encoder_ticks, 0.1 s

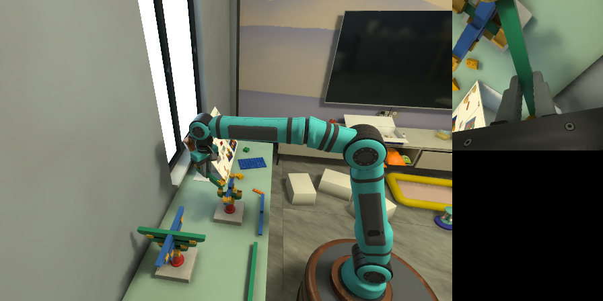R joints -1 14 81 0 85 31, 799 12 978, 0 0 -100, 50 86 0, 15. Camera 467 758 1639, 25 -79 -56, -95 -30 -2
2037,2204,2971,2047,3014,2403,15

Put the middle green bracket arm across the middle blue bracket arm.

2039,2175,3008,2047,3007,2267,8
